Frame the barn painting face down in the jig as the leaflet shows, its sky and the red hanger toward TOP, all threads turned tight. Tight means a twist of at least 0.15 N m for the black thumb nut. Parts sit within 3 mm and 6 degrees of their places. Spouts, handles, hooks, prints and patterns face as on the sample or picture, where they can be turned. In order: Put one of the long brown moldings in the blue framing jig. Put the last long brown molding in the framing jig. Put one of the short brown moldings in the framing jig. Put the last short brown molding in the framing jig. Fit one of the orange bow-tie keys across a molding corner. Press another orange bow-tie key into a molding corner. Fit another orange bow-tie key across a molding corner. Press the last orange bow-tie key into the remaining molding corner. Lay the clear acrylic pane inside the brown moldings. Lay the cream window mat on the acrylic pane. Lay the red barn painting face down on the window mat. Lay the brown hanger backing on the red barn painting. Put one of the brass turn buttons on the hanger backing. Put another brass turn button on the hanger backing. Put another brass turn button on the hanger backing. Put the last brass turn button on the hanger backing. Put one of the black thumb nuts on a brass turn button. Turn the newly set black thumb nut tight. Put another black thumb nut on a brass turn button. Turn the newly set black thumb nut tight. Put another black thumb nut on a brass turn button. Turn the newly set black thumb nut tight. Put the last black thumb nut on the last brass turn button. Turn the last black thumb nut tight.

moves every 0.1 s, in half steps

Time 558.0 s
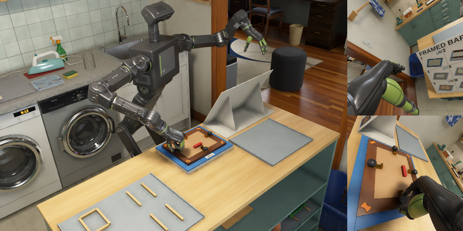C531 R491751594500600500600500507011t515529625i515566625m507544574r490540566l479539560e401677615 L614684738500600500416500554096t515512623i521394624m504394625r487393622l472396602e573685806

R498498502500532500500t500501500i500501500
R498498502500542500500t501505498i501496499m500500499l500500499
R498498502500552500500t502510497i502491497m500500497r500500497l500500497
R498498502500558500500t502513496i501487496l501500497
R500498502500560500500i501487497m500500497r500500497
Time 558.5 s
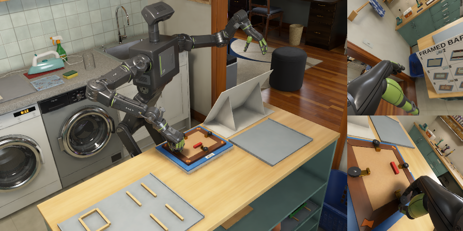C531 R491751594500600501594501467008t514531624i516565625m507544572r490540563l479539557e399675617 L614684738500600500416500554096t515512623i521394624m504394625r487393622l472396602e573685806

R500498502498564500500t502511497m500500497r500500497l501501498
R500498502498568500500i502488497m500500497l501500498
R500498502500576500500m500500497r500500497l500500498
R500496500500590500500m500500497r500500497l500500498
R500498502498598500500e561544470
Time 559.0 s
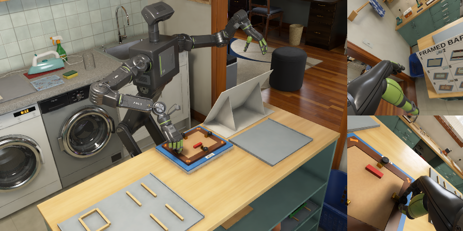C531 R491751594500600501553501415008t515531624i515565625m507544567r490540560l479540554e403680614 L614684738500600500416500554096t515512623i521394624m504394625r487393622l472396602e573685806

R500498502498602500500m500500497r500501498l500501498
R500496502498602500500
R498498502500602502500m500500497r500501498l500501498
R498496502500580502500
R498496504500540502500
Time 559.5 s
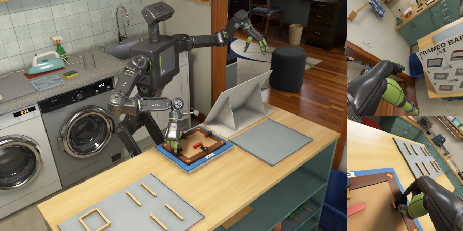C531 R491751594500600500469500405009t515531624i515564625m507544563r490541557l478541551e423691608 L614684738500600500416500554096t515512623i521394624m504394625r487393622l472396602e573684806

Rm500501499r499502499l500501499
hold
hold
R500496502500492500500t501506499i501494499
R500496502500480500500t499500500i499500500m500499500r501499500l500499500
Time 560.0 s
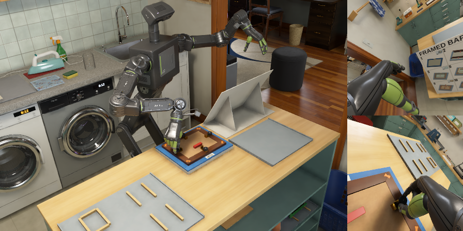C531 R491751594500600500467500406009t515531624i515565625m507545562r490543556l478542551e424692608 L614684738500600500416500554096t515512623i521394624m504394625r487393622l472396602e573684806

R498498500502446500500t500498500i500502500
R498498500502414500500t499498500i500502500
R496498500500398500500t500498500
R496498502500394498500i501500500
R496498502502398498500i500499500
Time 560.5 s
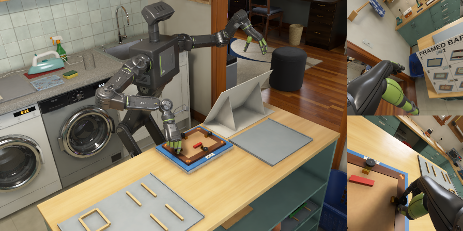C531 R491751594499600500530500405013t515528624i515567626m507544562r491542556l478541551e407682612 L614684738500600500416500554096t515512623i521394624m504394625r487393622l472396602e573684806

R498498502502404500500t500499500m500500503r499499502l501500501
R500498500500416500500
R500498500500430498500l500500501
R498498500502440498500r500500501l500500501
R496498500500442498500l500500501
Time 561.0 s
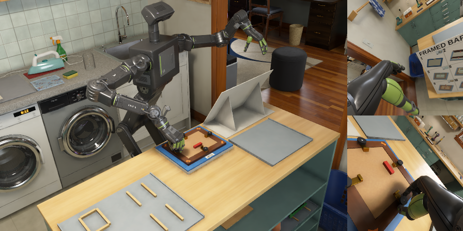C531 R491751594499600500588501453013t515527624i515567626m507544565r490541558l478541552e399675616 L614684738500600500416500554096t515512623i521394624m504394625r487393622l472396602e573684806

R498496500500440498500
R500496502500440500500
R500498504500440500500
R500498504500454498500m500500501r500500501l500499501
R500496502500476498500i500500499m500500502r500500502l500500502
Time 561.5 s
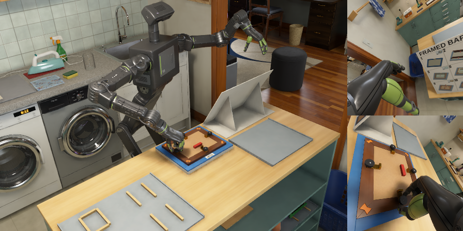C531 R491751594500600500600500506013t515527624i515567626m507544565r490541559l478541553e401677615 L614684738500600500416500554096t515512623i521394624m504394625r487393622l472396602e573684806

hold
Ri500501500m499499505r500500502l500500502
R498498504t500499500m499500505r500500502
R498498504500502500500t500505500i500497500m499500506r500499506l501498505
R498498502500504500500
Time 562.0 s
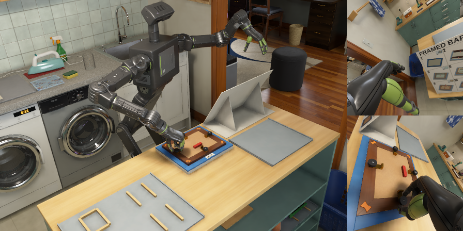C531 R491751594500600500600500509013t515527624i515567625m506543572r490540563l478540556e401677615 L614684738500600500416500554096t515512623i521394624m504394625r487393622l472396602e573684806

R498498500500512500500i500496500
R498498500500524500500t500501500i500498500
R498498502500538500500t500506498i501494498m500500499r500501498l500501499
R500500502500550500500t501511497i502489497m500500497r500500497l501500497
R500498502500556500500t501512496i501488496r500500497l501501497
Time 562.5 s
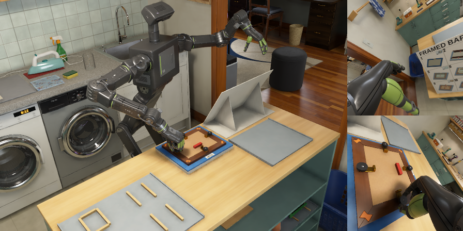C531 R491751594500600500598500482008t514531624i516565625m506543572r490540564l479539558e399675616 L614684738500600500416500554096t515512623i521394624m504394625r487393622l472396602e573684806

R498498502500558500500i501488497m500500497r500500497
R498498502498562500500t502512497m500500497r500500497l501500498
R498498502498566500500t503511497m500500497r500500497l500500498
R500498502500570500500m500500497r500500497l500500498
R500498500500582500500
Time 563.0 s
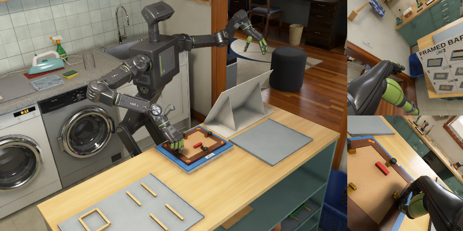C531 R491751594500600500577500436007t514532624i515565625m506544568r490540561l479540555e400676616 L614684738500600500416500554096t515512623i521394624m504394625r487393622l472396602e573684806

R500498500498596500500m500500497r500501497l500501498
R500498502498602500500e567550470
R500498502500602500500m500500497l500501498
R500496502500602500500
R498496502500594502500m500501498r499501499l500501499
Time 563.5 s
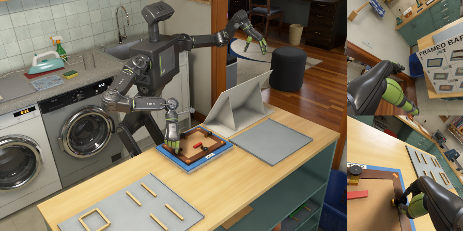C531 R491751594501600500491500400008t515531624i515564625m506544564r490541557l478541552e417689609 L614684738500600500416500554096t515512623i521394624m504394625r487393622l472396602e573684806

R498496504500560502500
hold
R498498502m500501500r500501499l500500499
hold
Rt501509498i501492498
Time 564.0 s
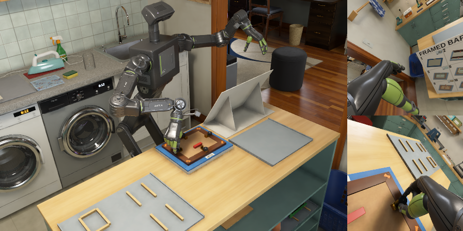C531 R491751594500600500465500406009t515531624i515564625m506545563r490542556l478542551e424693608 L614684738500600500416500554096t515512623i521394624m504394625r487393622l472396602e573684806

R498496502500492500500t500503499i500497499l500500501
R498498502500480500500t500499500i500501500m500499500r500499501l500500501
R498498500500446500500t500497500i500502500
R498498500500414500500
R496498500500398500500
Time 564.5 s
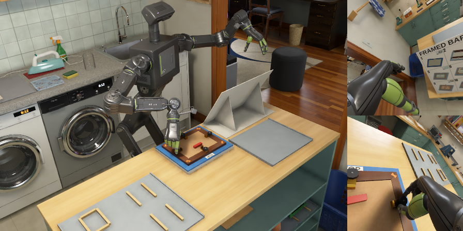C531 R491751594500600500501500400013t516528624i515567625m506544563r490541557l478542552e415688610 L614684738500600500416500554096t515512623i521394624m504394625r487393622l472396602e573684806

R496498502502394500500
R498498502502398498500t500499500m500500501r500500501l501500501
R500498502502404498500m500499505r500500502l501498502
R500496500500416498500
R500496500500430498500m500500502r500500502l500500502
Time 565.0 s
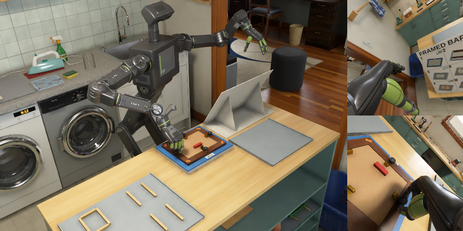C531 R491751594499600500579501438013t515527624i515568625m506543567r490541559l478540553e400676616 L614684738500600500416500554096t515512623i521394624m504394625r487393622l472396602e573684806

R498496500500440498500m500500502r500500502l500500501
R498496500500442498500m500501503r500498503l500500503
R498498500500442500500t500499500m500500505r500498503l500500503
R500498502500440500500m500500505r500499503
R500498504500440500500m500499503l500500502
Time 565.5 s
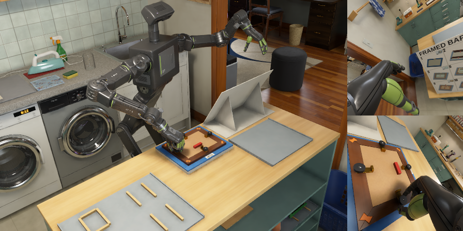C531 R491751594499600500599501488014t515526624i515567625m506543571r490539563l478540557e400675616 L614684738500600500416500554096t515512623i521394624m504394625r487393622l472396602e573684806

R500496504500454498500m500500502r500500502
R500496504502476498500m500501502r500500502
Rl501500501
R498498502r500501501l501499501
Rr500501501
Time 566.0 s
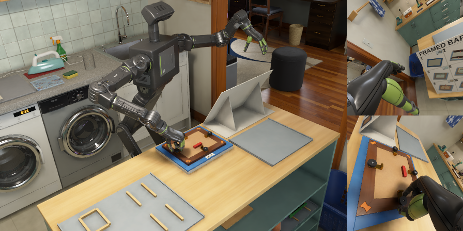C531 R491751594500600501600500509014t515526624i515567625m506544574r490540565l479539559e401677615 L614684738500600500416500554096t515512623i521394624m504394625r487393622l472396602e573684806

R498498502498502500500t500504500i500495500l500499501
R498498502498504500500
R498498502500512500500t500504500i500495500
R498498502500524500500t500502499i500497499
R498500502500538502500t501507498i501492497m500500498r500500498l501501498
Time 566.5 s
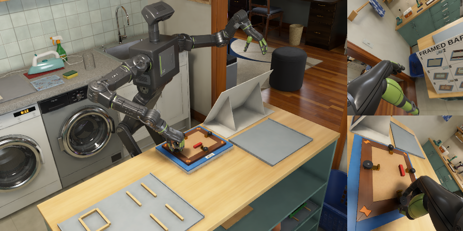C531 R491751594500600500600500496011t515528624i515565626m506544574r490540566l478539560e400676616 L614684738500600500416500554096t515512623i521394624m504394625r487393622l472396602e573684806

R498500502500550502500t502511497i502487496m500500497r500500497
R498498500500556500500t502512497i502487496m500500497r500500497l501500497
R496498500500558500500m500500497r500500497l501500497
R496498502500562500500m500500497r500500497
R498498502498566500500m500500497r500500497l500500498
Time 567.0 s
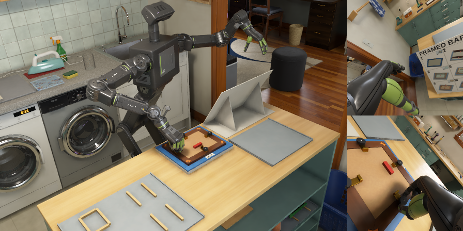C531 R491751594499600501588501452009t515530624i516565625m506544570r490540562l479540556e399675616 L614684738500600500416500554096t515512623i521394624m504394625r487393622l472396602e573684806

R498498502498570500500t501510497m500500497r500500497l500500498
R498498500498582500500
R498498500500596500500m500500497r500501497l500501498
R500498502500602500500e569552470
R500498502498602500500m500500497l500501498
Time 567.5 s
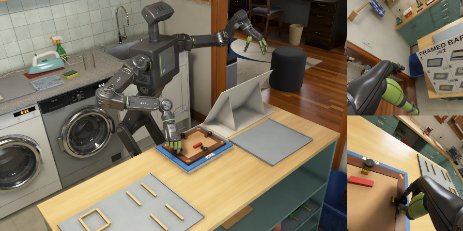C531 R491751594500600501528501404009t516530624i516564625m507544565r490541558l479540553e409684612 L614684738500600500416500554096t515512623i521394624m504394625r487393622l472396602e573684806

R498496502498602502500
R498496504500594502500m500501498r499501499l500501499
R498496504500560502500
hold
R496496504500504500500r500502499
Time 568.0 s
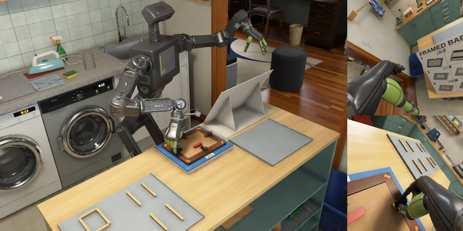C531 R491751594500600500465500406010t516530624i516564625m507545563r490542556l478542551e424693608 L614684738500600500416500554096t515512623i521394624m504394625r487393622l472396602e573684806

hold
hold
R500498502500492500500t500508498i501491497
R500498502500478500500t500503499i500497499
R498498502500444500500t500499500i500501500r500499500
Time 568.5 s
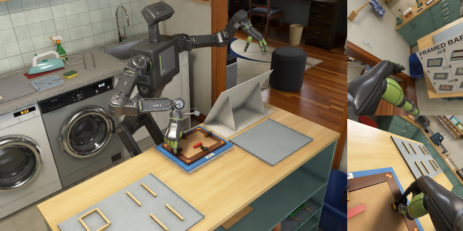C531 R491751594500600500476500403010t516530624i515565625m507545563r490543556l478542551e422692608 L614684738500600500416500554096t515512623i521394624m504394625r487393622l472396602e573684806

R498498500502412500500t500498500i501501500
R496498500502398500500
R498496502500396500500
R498498502500398498500
R498498502502404498500
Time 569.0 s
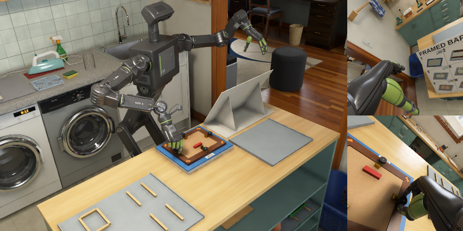C531 R491751594499600500562501422013t516528624i516566625m507545563r490542556l478542551e403679614 L614684738500600500416500554096t515512623i521394624m504394625r487393622l472396602e573684806

R498498500502416498500
R500496500500430498500i500499500
R498498500500440498500
R498498500500442500500i499499500
R498496500500442500500
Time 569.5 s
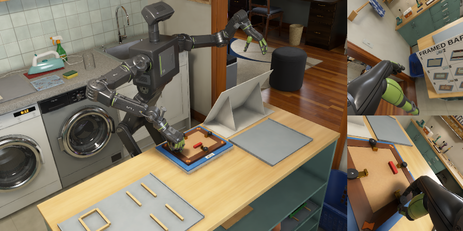C531 R491751594499600500596501472013t516528624i515566625m507545563r490542556l478542551e399675616 L614684738500600500416500554096t515512623i521394624m504394625r487393622l472396602e573684806

R498498502500440500500
R500498502500440498500i500499500
R500496504500454498500
R500496504500476498500
Ri501500500
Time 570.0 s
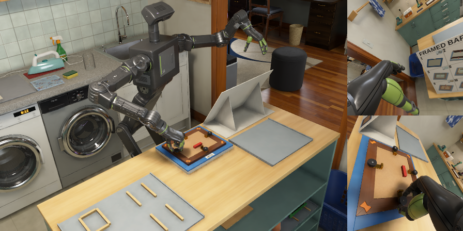C531 R491751594500600500600500509013t516528624i515566625m507545563r490542556l478542551e401677615 L614684738500600500416500554096t515512623i521394624m504394625r487393622l472396602e573684806

hold
hold
R498498502500504500500t499503501i500496500m500498512r500498510l501497509
R498498502500508500500
R498498502500518502500t499503500i499498500
R498498502500530502500i500497499m499501502l500500501
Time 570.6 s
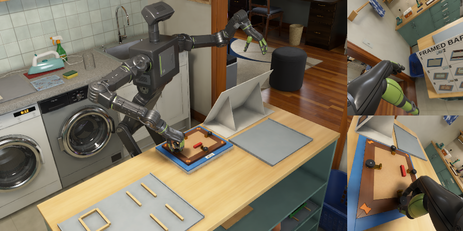C531 R491751594500600500600500503010t515529625i515565626m507543574r490540565l479538560e401676615 L614684738500600500416500554096t515512623i521394624m504394625r487393622l472396602e573684806

R498500502500544500500t501507498i501492498m500501498r500500499l500501498
R498500502500554500500t502511497i502487496m500500497r500500497l501500497
R498498502500558500500t502512497m500500497l501500497
R498498502500560500500t502512497i502486496m500500497r500500497l501500497
R498498502500564500500m500500497r500500497
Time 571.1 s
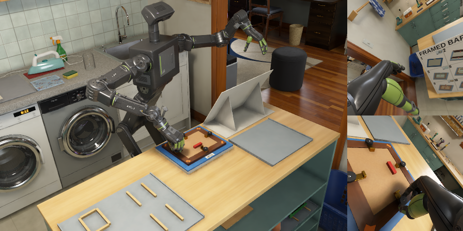C531 R491751594499600501590501457008t515531624i516564625m506544571r490540563l479539556e399675617 L614684738500600500416500554096t515512623i521394624m504394625r487393622l472396602e573684806

R498498502498566500500m500500497l500500498
R498498502498576500500m500500497r500500497l500500498
R500498502498590500500
R500498502500598500500m500500497r500501497l500501498e557550472
R500498502500600500500
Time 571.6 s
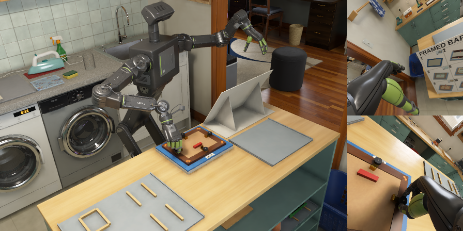C531 R491751594500600500545500411008t515531624i516564625m507544567r490540559l479539553e406682612 L614684738500600500416500554096t515512623i521394624m504394625r487393622l472396602e573684806

R500498502498600500500t503511497i501487496m500500497e585552474
R498498502498598502500m500501498r499501499l500501499
R498496504500574502500
R498496504500536502500
Rt502512496m500500499r500501499l500501499
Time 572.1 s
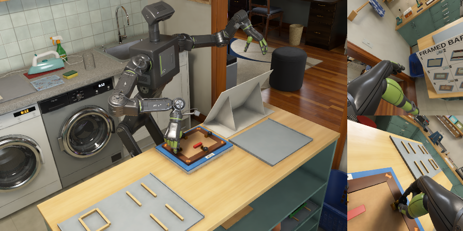C531 R491751594500600500470500405009t516530624i515564625m507545563r490542557l478541552e423692608 L614684738500600500416500554096t515512623i521394624m504394625r487393622l472396602e573684806

hold
hold
hold
R500498502502492500500t501508498i502491498
R500498502502478500500t500502499i500497499
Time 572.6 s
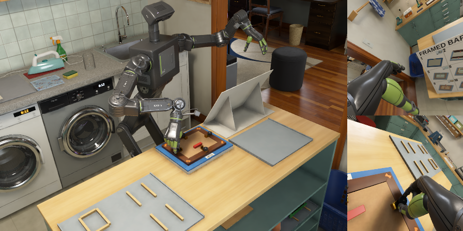C531 R491751594500600500470500404009t516531624i515564625m507545562r490542556l478542551e423692608 L614684738500600500416500554096t515512623i521394624m504394625r487393622l472396602e573684806

R498496502500446500500t500499500i500501500
R498498500500416500500t500497500i500503500
R498498500500400498500
R498498500502398498500
R498496502502402500500
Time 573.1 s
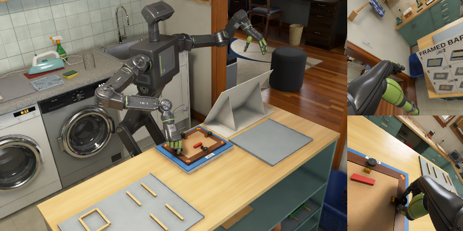C531 R491751594499600500541501409013t517527624i515567626m507545562r490542556l478542551e406681613 L614684738500600500416500554096t515512623i521394624m504394625r487393622l472396602e573684806

R498498500502406500500t499499500m500499504r500500503l500499503
R498498500500418498500m500498507r500499504
R498498500500430498500m500500506r500499503
R498498500500438498500m500500502r500500502l500500502
R498496500500442498500m500500502r500500502
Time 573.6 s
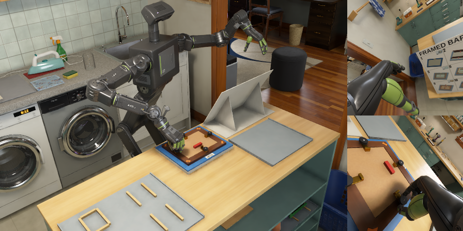C531 R491751594499600500589501454014t516527624i515568626m507543569r490541560l478541554e399675616 L614684738500600500416500554096t515512623i521394624m504394625r487393622l472396602e573684806

R498496500500442498500m500500502l500500502
R500498502500442500500m500500504r500500502
R500498502500442500500m500500502r500500502l500500502
R502496502502456498500m499500502r500500502
R500496504502478498500m499500502r500500502l501500502
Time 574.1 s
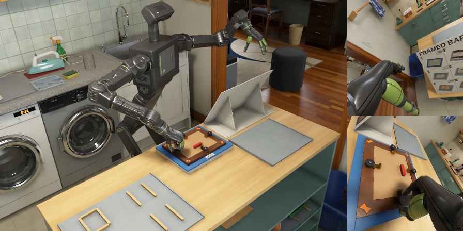C531 R491751593500600500600500507014t516527624i515568626m507543572r490541563l478541557e401677615 L614684738500600500416500554096t515512623i521394624m504394625r487393622l472396602e573684806

R498498504500494500500r500500502
hold
Ri500498500r500499502l501498502
R498498502500502500500t499504501i500494500
R500498502500504500500
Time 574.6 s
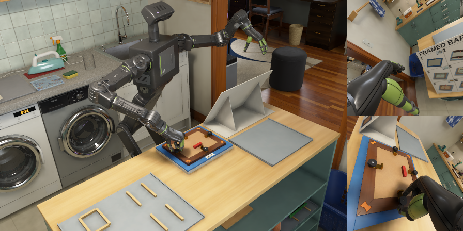C531 R491751594500600500600500509012t516527624i515566626m506543574r490541566l479539560e401677615 L614684738500600500416500554096t515512623i521394624m504394625r487393622l472396602e573684806

R498498502500514500500t500504500i500498499
R498498502498526500500i500495499
R496500502498540502500t501508497i501490497m500501499r500500498l500501498
R498500502500550500500t501512496i502485496m500500497r500500497l500500497
R498498500500556500500t501512496i502485495r500500497l501500497
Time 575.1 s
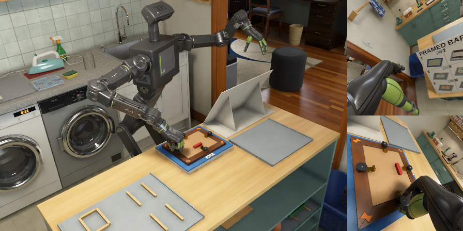C531 R491751594500600500598500481009t515530624i515564626m506544573r490540565l479539558e399675616 L614684738500600500416500554096t515512623i521394624m504394625r487393622l472396602e573684806

R498498502500560500500m500500497r500500497l501500497
R498498502500564500500i502486496m500500497r500500497
R498498500500566500500t503512497m500500497r500500497l500500498
R498498500498570500500m500500497r500500497l500500498
R498496502498582500500
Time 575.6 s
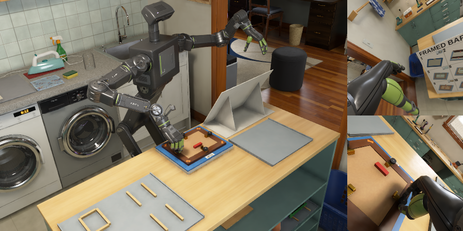C531 R491751594500600500572501430008t515530624i516563626m506544568r490540560l479539554e401676615 L614684738500600500416500554096t515512623i521394624m504394625r487393622l472396602e573684806

R498498502500594500500m500500497r500501497l500501498
R498498502500600500500e565554472
R498496502498600500500m500500497l500501498
R498496502498600502500m500501498r500501499l500501499
R498498504500588502500e580540482
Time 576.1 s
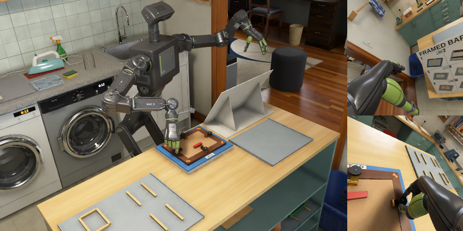C531 R491751593501600500490500400009t515530624i516563626m506544564r490541557l478541552e417690609 L614684738500600500416500554096t515512623i521394624m504394625r487393622l472396602e573684806

R498496504500550502500
R498496504m500501499r499501499l500501499
R498498504500502500500
hold
hold
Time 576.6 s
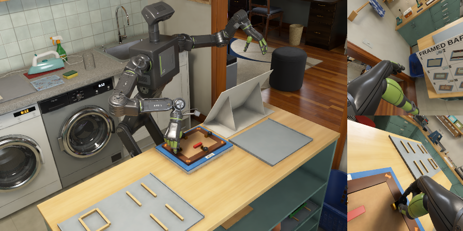C531 R491751594500600500468500405009t515530624i516563626m506545563r490542556l478542551e423692608 L614684738500600500416500554096t515512623i521394624m504394625r487393622l472396602e573684806

R498496502502492500500t501508498i501491497
R498496502502478500500t500502500i500498500
R498498502500446500500t500498500i500501500
R498498502500414500500t500497500i500503500
R498498502500400500500
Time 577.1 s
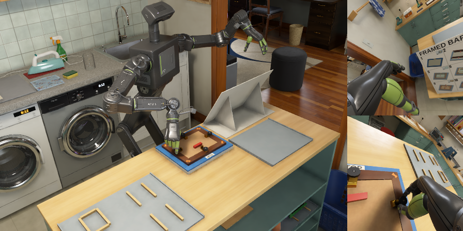C531 R491751594500600500505500400013t516528624i515566626m506545563r490542556l478542551e414687610 L614684738500600500416500554096t515512623i521394624m504394625r487393622l472396602e573684806

R498498500500398500500
R498498500502400498500
R498498500502406498500i500501500m500499505r500500503l501498504
R498496500502418498500m500498507r500499504l500499503
R498496500500430498500m500499507r500499503l501498505
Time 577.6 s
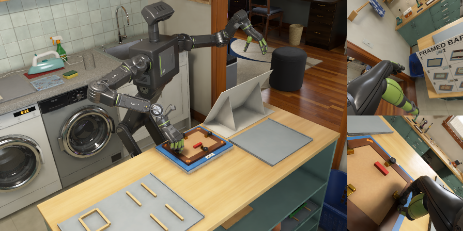C531 R491751594499600501580501439014t516527624i515568626m506544567r490542559l478540553e400676616 L614684738500600500416500554096t515512623i521394624m504394625r487393622l472396602e573684806

R500496500500438498500r500500502l501499504
R500498500500442498500m500500502r500500502l501499504
R498498500500442500500m500500502r500500502
R498498502500442500500m500500502r500500502l500500502
R500496502500442500500m500500502r500500502l500500502
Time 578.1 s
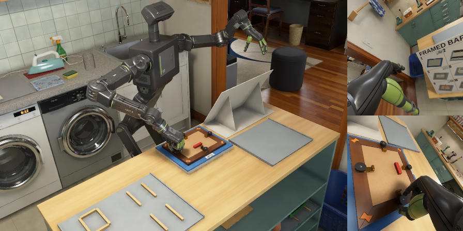C531 R490751594499600500599501489014t516527624i515568626m506543572r490541562l479539558e400676616 L614684738500600500416500554096t515512623i521394624m504394625r487393622l472396602e573684806

R500496504500456498500m500500502r500500502
R500498504500478498500m500500502r500500502
hold
Rr500499501
Rt500501500i500497499r500499501
R498498502500502500500t500505500i500494500
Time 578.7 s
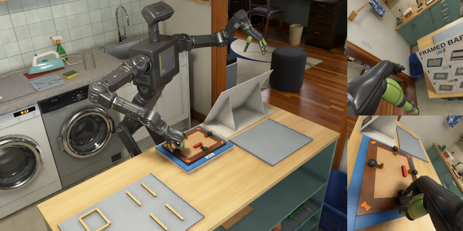C531 R491751594500600500600500509014t516527624i515568626m506543574r490541565l478539560e401677615 L614684738500600500416500554096t515512623i521394624m504394625r487393622l472396602e573684806

R500498502500504500500
R498498502500514500500t500502500i499500500
R498498502500526500500t500504499i501495498
R498498502500540502500t500509497i501490497m500500497r500500497l501500497
R498498502500550500500t501512496i502486496
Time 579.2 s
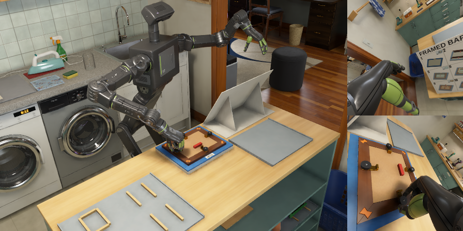C531 R491751594499600500600501491010t515530624i515565625m506544574r490540565l479539559e400676616 L614684738500600500416500554096t515512623i521394624m504394625r487393622l472396602e573684806

R498498502498556500500m500500497r500500497
R498498502498558500500t503512497m500500497r500500497l501500497
R498496502500562500500m500500497
R498496500500566500500m500500497r500500497
R498498500500572500500m500500497r500501497l500500498
